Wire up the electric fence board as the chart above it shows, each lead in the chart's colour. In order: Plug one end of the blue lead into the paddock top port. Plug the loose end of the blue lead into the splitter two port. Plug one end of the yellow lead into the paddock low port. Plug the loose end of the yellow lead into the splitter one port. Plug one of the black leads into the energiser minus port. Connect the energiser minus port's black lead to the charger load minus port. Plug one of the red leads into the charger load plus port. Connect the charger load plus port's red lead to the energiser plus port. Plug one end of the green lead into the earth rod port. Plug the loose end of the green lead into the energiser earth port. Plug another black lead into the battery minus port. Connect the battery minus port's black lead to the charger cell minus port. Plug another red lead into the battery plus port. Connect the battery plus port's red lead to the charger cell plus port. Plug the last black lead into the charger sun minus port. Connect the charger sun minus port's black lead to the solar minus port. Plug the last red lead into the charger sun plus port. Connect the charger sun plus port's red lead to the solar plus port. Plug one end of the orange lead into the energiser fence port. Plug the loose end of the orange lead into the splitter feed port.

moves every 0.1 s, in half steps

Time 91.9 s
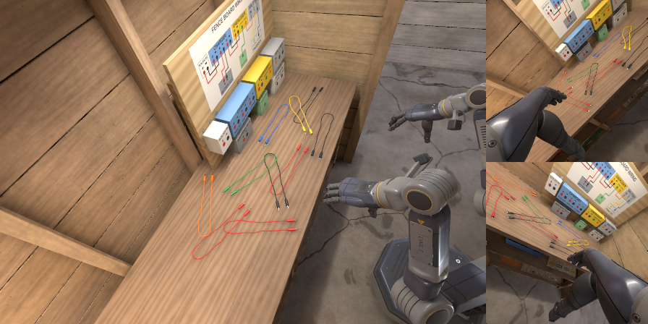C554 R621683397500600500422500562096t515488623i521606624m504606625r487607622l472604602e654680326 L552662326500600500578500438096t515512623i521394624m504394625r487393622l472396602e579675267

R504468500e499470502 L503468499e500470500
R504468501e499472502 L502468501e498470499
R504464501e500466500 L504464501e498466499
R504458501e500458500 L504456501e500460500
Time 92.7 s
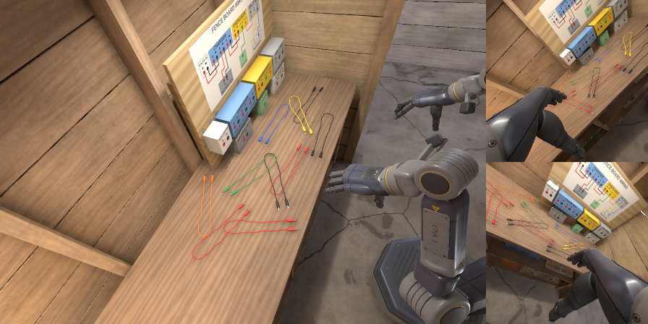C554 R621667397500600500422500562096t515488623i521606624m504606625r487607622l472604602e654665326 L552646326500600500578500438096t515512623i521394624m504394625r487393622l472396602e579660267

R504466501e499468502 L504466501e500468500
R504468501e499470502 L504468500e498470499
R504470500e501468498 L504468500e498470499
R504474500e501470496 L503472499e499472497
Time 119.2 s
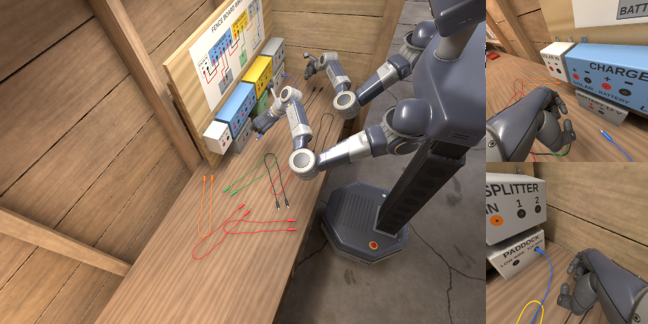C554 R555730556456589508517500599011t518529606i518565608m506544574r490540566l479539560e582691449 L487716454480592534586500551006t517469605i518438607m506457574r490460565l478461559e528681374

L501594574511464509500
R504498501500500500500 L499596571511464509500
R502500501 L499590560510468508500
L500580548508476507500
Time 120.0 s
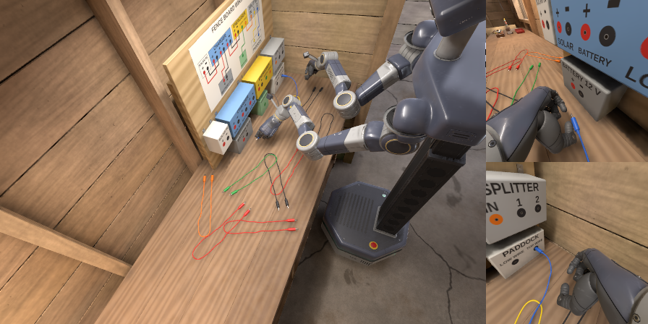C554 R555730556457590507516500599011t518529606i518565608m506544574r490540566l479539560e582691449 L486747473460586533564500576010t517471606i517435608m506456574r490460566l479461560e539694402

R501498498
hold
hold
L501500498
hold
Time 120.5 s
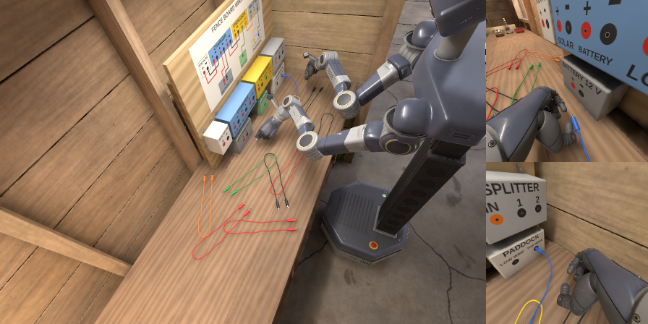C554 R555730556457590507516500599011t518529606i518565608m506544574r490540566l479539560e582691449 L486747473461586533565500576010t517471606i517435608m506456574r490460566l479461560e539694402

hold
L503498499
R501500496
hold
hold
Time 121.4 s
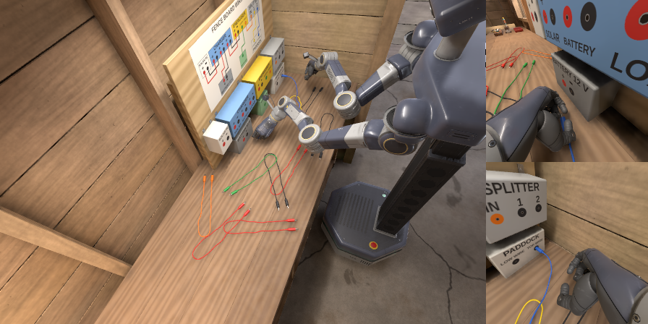C554 R555730556457590507516500599011t518529606i518565608m506544574r490540566l479539560e582691449 L480752478460586532564500577004t517467607i518439608m506457574r490460566l479461560e542693409

L487524510t500498500i500505500
L497528501i501505500
L501524496t500498500i501505500
L503518497t500497500i501505500
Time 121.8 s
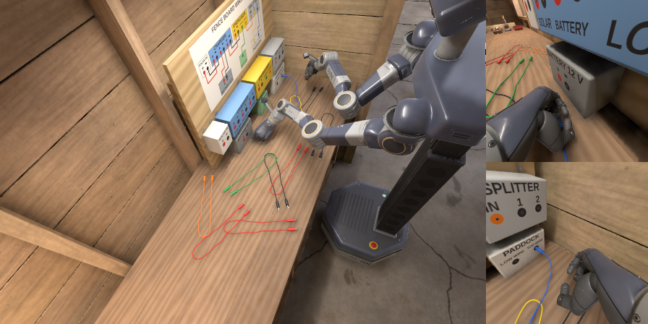C554 R555730556457590507516500599011t518529606i518565608m506544574r490540566l479539560e582691449 L479758479460586532563500577000t517465607i519445608m506457574r490460566l479461560e546693415

L509510493t500497500i500505500
L517506490t500497500e493502486
L526506484t500497500
L531504478t500496500
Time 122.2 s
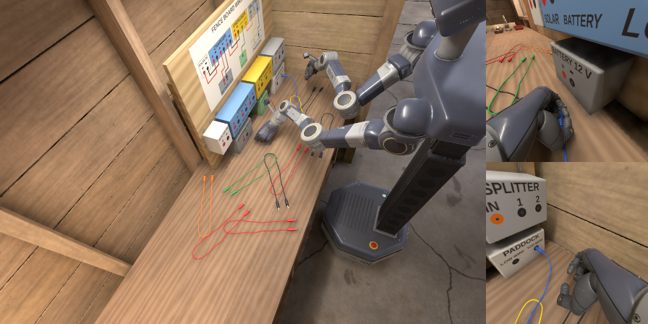C554 R555730556457590507516500599011t518529606i518565608m506544574r490540566l479539560e582691449 L482759477460586532563500577000t518462607i519448608m506457574r490460566l479461560e544694412

L540502471t500495499
L549502464t500498498i501503498
L552502463t500494496i501507496m500500498r500500498l500500498
L549502464t501490494i502511493m500500497r500500497l501500497
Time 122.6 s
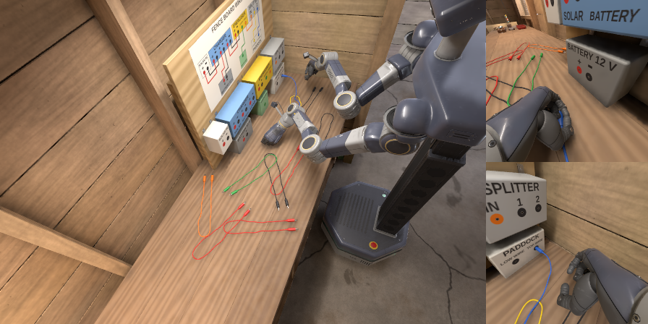C554 R555730556457590507516500599011t518529606i518565608m506544574r490540566l479539560e582691449 L492759470460586532563500577000t518460606i519449608m506457573r490460565l478461559e542699402

L542502472t501489493i502511492m500500497e497514469
L530500480i502510493m500500497r500500497l501499497e496506479
L517500490m500500497r500500497
L507498494t501490495i501509495m500500497l500500498
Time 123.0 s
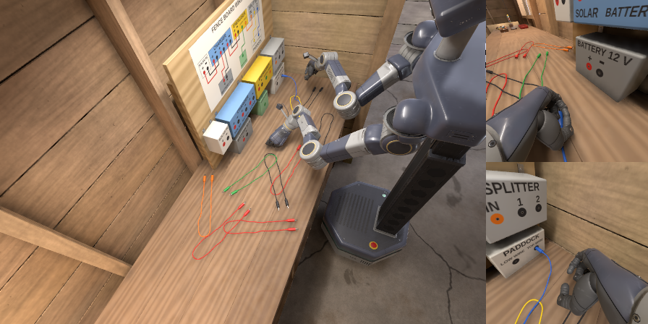C554 R555730556457590507516500599011t518529606i518565608m506544574r490540566l479539560e582691449 L497759467460586532563500577000t518460606i520450607m506457569r490460561l479460555e542701396

Lt501494497i501505497m500500497r500500497l500500498
Lt500495497m500500497l500500498
Lt500494496m500500497r500499497l500499498
Lt501492496i500506496m500500497l500499498
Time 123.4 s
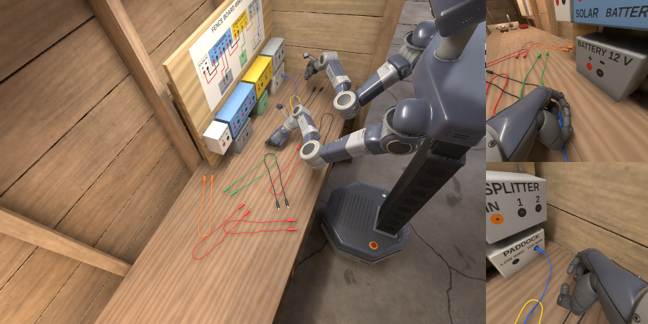C554 R555730556457590507516500599011t518529606i518565608m506544574r490540566l479539560e582691449 L497759467460586532563500577000t518460606i522450607m506456565r490459558l479460553e542701396

Lt501491495i499507495m500499498
L503498499t501490494i498508495m500499498r499499499l500499499
Lt502490494m500499499l500499499
Lt502491495i499508495m500499498r500499498l500499499
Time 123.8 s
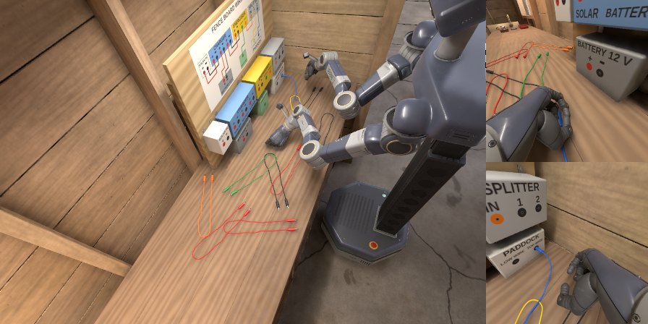C554 R555730556457590507516500599011t518529606i518565608m506544574r490540566l479539560e582691449 L497759467460586532563500577000t517459606i521450607m506455563r490458557l478458551e542701396

Lt501497498i499503498m500499497r500499498l500499498
Lt501500499i499500499m500499499r500499499l500499499
L503496499t501501500i500499500m500500501r500499500l500500501
L503490499t500506501i499493501m500501505r500501502l500500503
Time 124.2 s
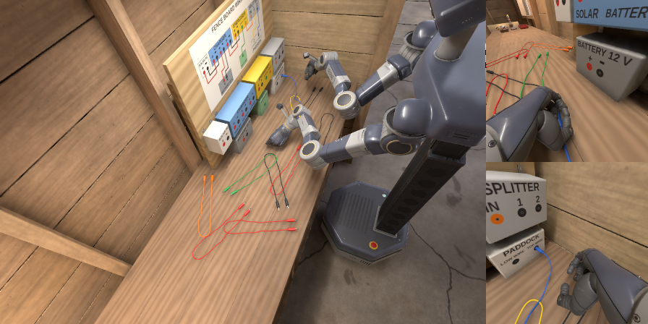C554 R555730556457590507516500599011t518529606i518565608m506544574r490540566l479539560e582691449 L497759467460586532563500577000t517461606i520448607m506455562r490457556l478458551e542701396

L501480498t500511502i499487501m500502510r500502505l501503505
L501472498t500511500i498486500m500501507r500502507l501502505
L503460493m500500506
L505448483499502497500i499497500m500500505
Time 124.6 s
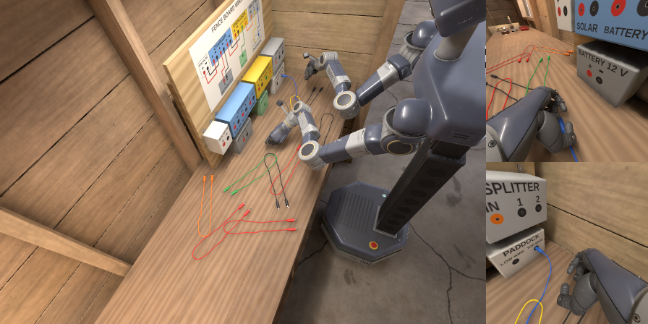C554 R555730556457590507516500599011t518529606i518565608m506544574r490540566l479539560e582691449 L497752466461586532564500577011t517472606i518434608m506456571r490460562l478460556e540700395

L511436468497504497500r500500502l500500502e478482463
L515424446496506494500r500500502e476480447
L519424437494506493500t500499500r500500502l500500502e479482440
L518434440494506493500r500500502e483484446
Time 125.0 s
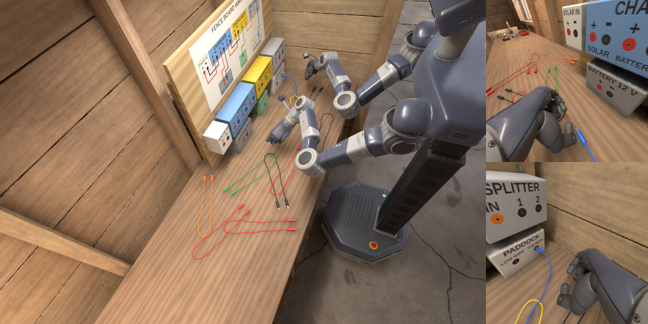C554 R555730556457590507516500599011t518529606i518565608m506544574r490540566l479539560e582691449 L501736455466589531567500574011t517472606i518434608m506456574r490460565l478460558e536696384

L514450454495504496500
L511466468496502499500l500501501
L507480481498502499500
L504490491l501501501
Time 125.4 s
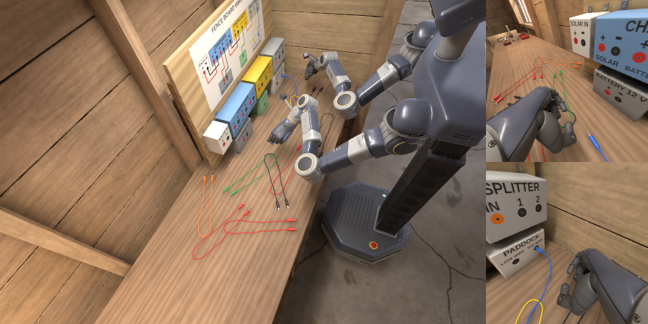C554 R555730556457590507516500599011t518529606i518565608m506544574r490540566l479539560e582691449 L503730449468590530568500573010t517471606i518434608m506456574r490460566l478461559e534695377

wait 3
L502498501
R504500500
R505504498
R505510498501500503500e509516499
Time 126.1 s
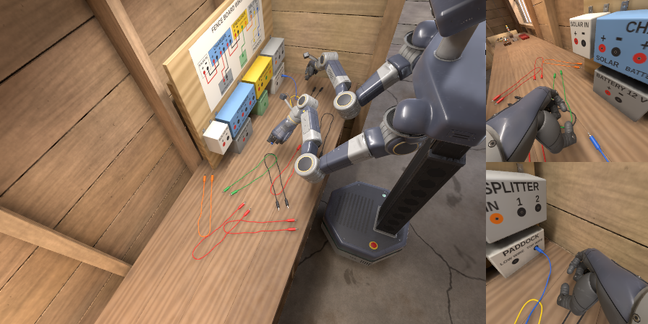C554 R556730556457590507516500599011t518529606i518565608m506544574r490540566l479539560e582692449 L503730448468590530568500573010t517471606i518434608m506456574r490460566l479461560e534695377

R508514497e516526498
R512516496501500503500e520530499
R512518496503500503500e522534498
R516522498502500505500e529540499
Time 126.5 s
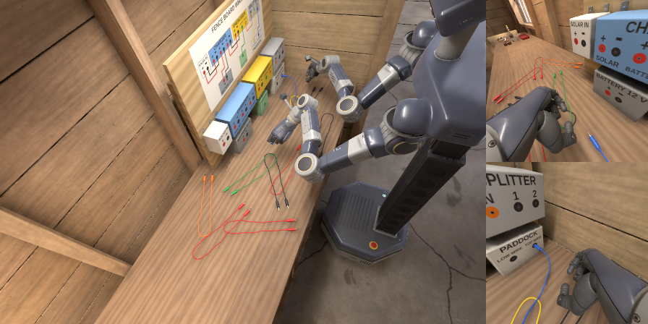C554 R557734555455589508516499599011t518529606i518565608m506544574r490540566l479539560e587698448 L503730448468590530568500573010t517471606i518434608m506456574r490460566l479461560e534695377

R519522497502500505500e535544499
R520522497504498506500e541548499
R522522498504498506500e547552502
R524520499504498506500e552554504
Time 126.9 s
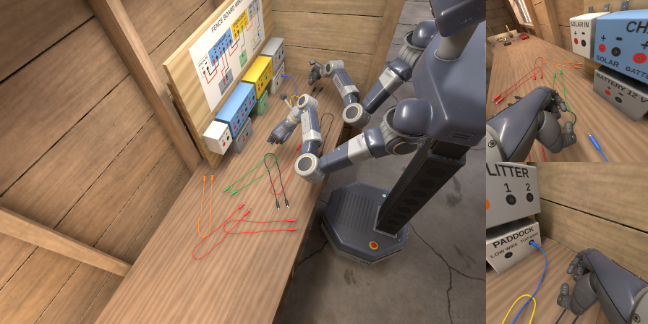C554 R561739555451587510515497599011t518529606i518565608m506544574r490540566l479539560e596709448 L503730448468590530568500573010t517471606i518434608m506456574r490460566l479461560e534695377

R527516502506496507500e560554507
R529514503505494509500e566552512
R529510503505494509500e572550514
R529506503507492509500e579550519
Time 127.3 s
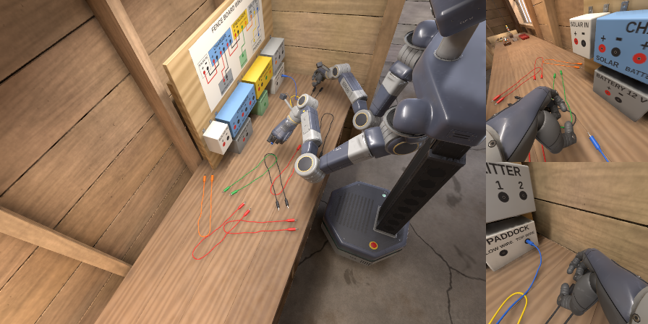C554 R566742556446583512512494599011t518529606i518565608m506544574r490540566l479539560e610720450 L503730448468590530568500573010t517471606i518434608m506456574r490460566l479461560e534695377

R531500504506490507500e583546525
R532498502504486506500e585540530
R530494499505484504500e589534536
R529492497504482501500e591528541
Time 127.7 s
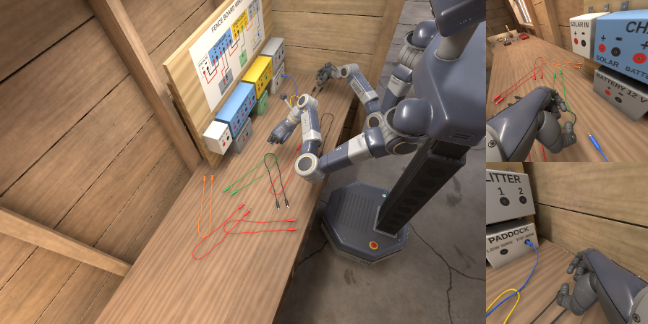C554 R572742556441580510503490599011t518529606i518565608m506544574r490540566l479539560e630729456 L503730448468590530568500573010t517471606i518434608m506456574r490460566l479461560e534695377

R528488494503478499500e592520546
R527484492503476499500e592512550
R524478488503476499500e592506555
R520474487503474497500e589498557
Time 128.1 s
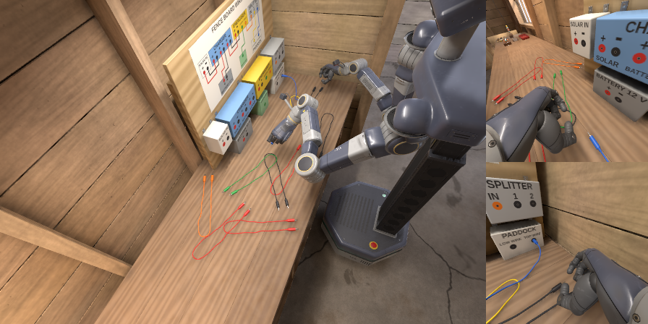C554 R577738555441581501486488598011t518529606i518565608m506544574r490540566l479539560e649732467 L503730449468590530568500573010t517471606i518434608m506456574r490460566l479461560e534695377

R521474485501474496500e588488559
R517470479501472496500e583482562
R514470476500472496500e579476562
R511468472500472494500e570470563
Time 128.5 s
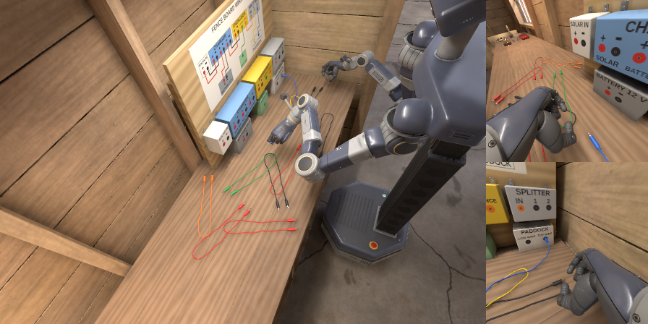C554 R581733551445583491466488593011t518529606i518565608m506544574r490540566l479539560e667729480 L503730449468590530568500573010t517471606i518434608m506456574r490460566l479461560e534695377

R509468471500472494500e564464560
R510470470500474494500e558462558
R510472470499474493500e551458555
R509474467499476493500e544456552
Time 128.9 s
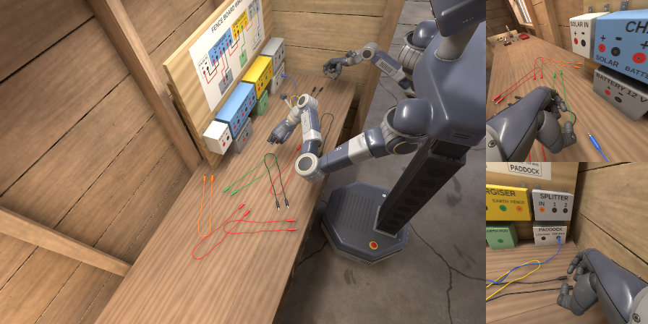C554 R584726544453586480447490584011t518529606i518565608m506544574r490540566l479539560e680721492 L503730449468590530568500573010t517471606i518434608m506456574r490460566l479461560e534695377

R510476470499478491500e538458550
R510478470497478490500e531460545
R508478471499480493500e525460540
R509482471499484493500e523462533
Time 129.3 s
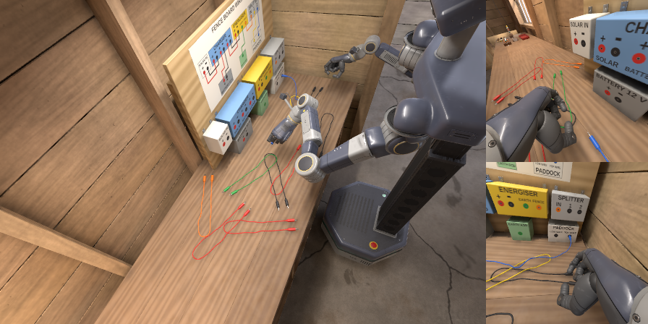C554 R586722538462588473434495575011t518529606i518565608m506544574r490540566l479539560e687712502 L503730449468590530568500573010t517471606i518434608m506456574r490460566l479461560e534695377

R509486473499486493500e518468529
R506488479498488495500e514472525
R507490483498490495500e509476521
R506492485500492496500e507482516
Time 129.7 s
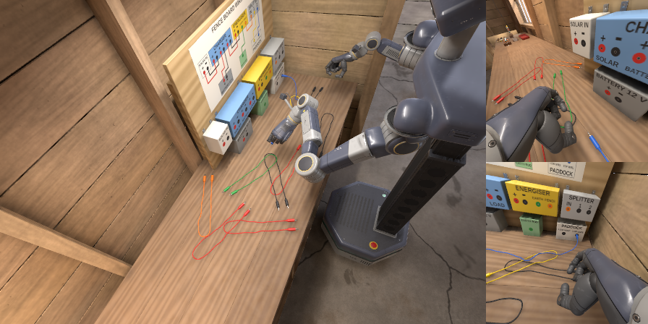C554 R588719533469590468427499568011t518529606i518565608m506544574r490540566l479539560e691705507 L503730449468590530568500573010t517471606i518434608m506456574r490460566l479461560e534695377

R504494489499494497500e504488510
hold
hold
hold
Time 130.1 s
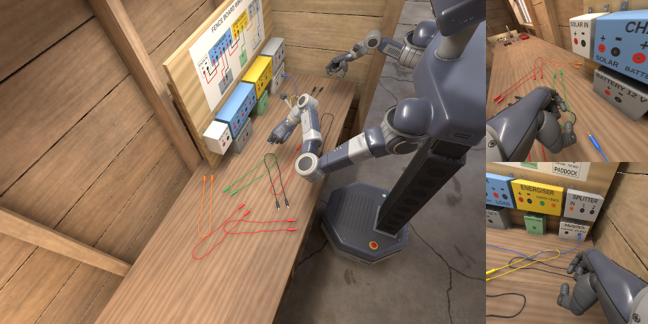C554 R588719532471590467425500566011t518529606i518565608m506544574r490540566l479539560e691704508 L503730449468590530568500573010t517471606i518434608m506456574r490460566l479461560e534695377

R491498479493500506500 L494486483
R482500458486498514500 L487472469
R472502437479496520500 L479460455
R462504422476496523500 L475452445e491476453
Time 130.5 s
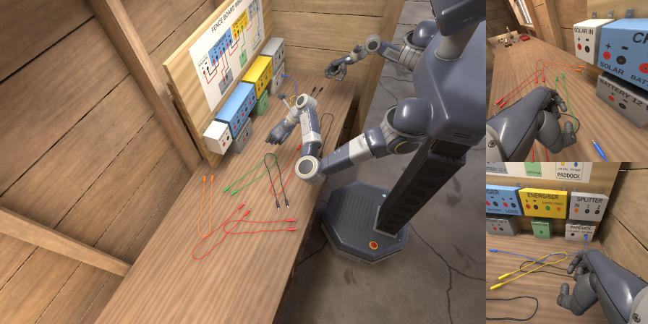C554 R584719524464583458424500565011t518529606i518565608m506544574r490540566l479539560e690709503 L500725443468590530568500573010t517471606i518434608m506456574r490460566l479461560e533693372

R451512409479496520500 L474450442e490470451
R445522402484496513500 L475454449498500499500e494478457
R442530399491494507500 L481466462e499486471
R442534399497494503500 L489476474
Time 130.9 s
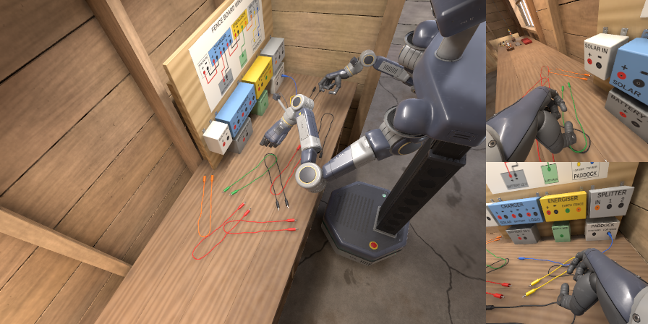C554 R572723503458573447422500562011t518529606i518565608m506544574r490540566l479539560e684718494 L495715432468590529568500573010t517471606i518434608m506456574r490460566l479461560e532688363

R441536401500494500500 L494486487
R438536402502494501500
R433536404503494499500e438536477 L501500498
R429534413503494497500
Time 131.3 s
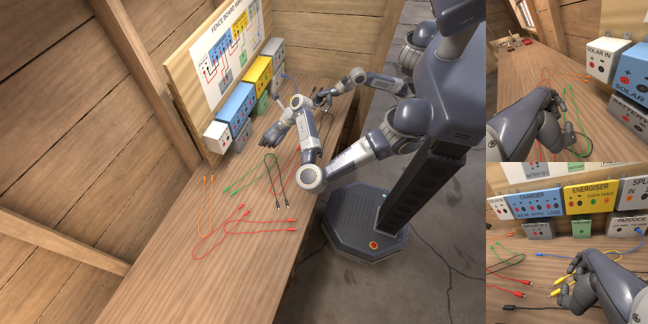C554 R558731481460573445419500559011t518529606i518565608m506544574r490540566l479539560e673725489 L494714431468590529568500573010t517471606i518434608m506456574r490460566l479461560e532688361

R422526436506496496500
R420520459509496495500 L503498499
R421518472511496494500
R422516484512496492500
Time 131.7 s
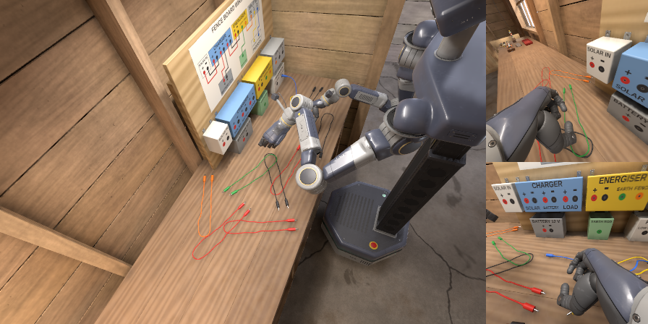C554 R541737471465578448417500556011t518529606i518565608m506544574r490540566l479539560e650732469 L494714431468590529568500573010t517471606i518434608m506456574r490460566l479461560e532688361

R420508496512496492500e380484396
R412504503514496493500e381470426
R397506510516496492500e374458445
R391512508517496490500e379450462
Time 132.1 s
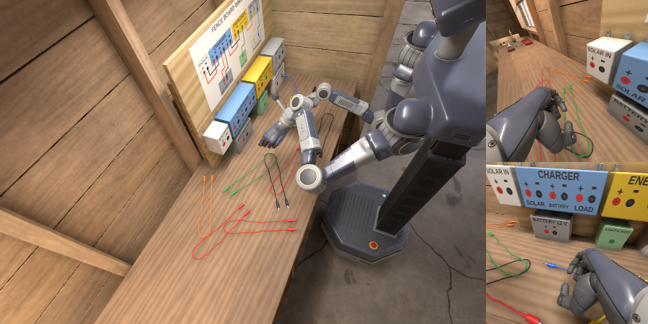C554 R521739471473585455415501552011t518529606i518565608m506544574r490540566l479539560e623726450 L494714431468590529568500573010t517471606i518434608m506456574r490460566l479461560e532688361

R403518506516498492500e405454483
R429526504513498494500e439468497
R466532504e477488504
R495528502e500502504
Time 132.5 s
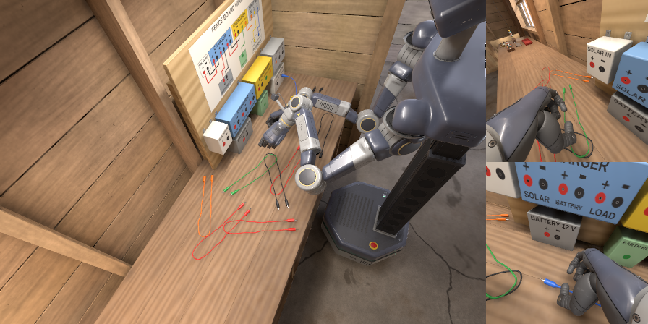C554 R505745472479590462414501550011t518529606i518565608m506544574r490540566l479539560e609719448 L494714431468590529568500573010t517471606i518434608m506456574r490460566l479461560e532688361

R504516500e508504501
R504506500
hold
R502500501
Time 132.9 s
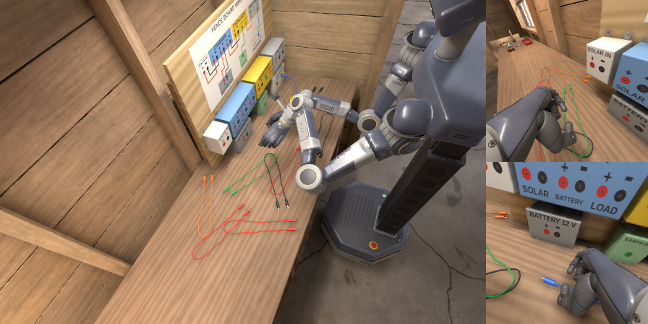C554 R505747472478590462414500551011t518529606i518565608m506544574r490540566l479539560e610720449 L494714431468590529568500573010t517471606i518434608m506456574r490460566l479461560e532688361

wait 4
R504498501 L504498501
hold
L504498501
L504498501
hold
R502500501502500501500
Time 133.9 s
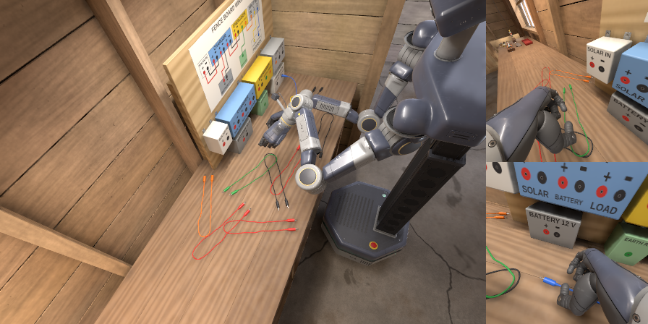C554 R505747472478590462414500551011t518529606i518565608m506544574r490540566l479539560e610720449 L494714431468590529568500573010t517471606i518434608m506456574r490460566l479461560e532688361

R494512489505498498500
R485526472511494494500
R481530467513494494500
R483526472510494496500
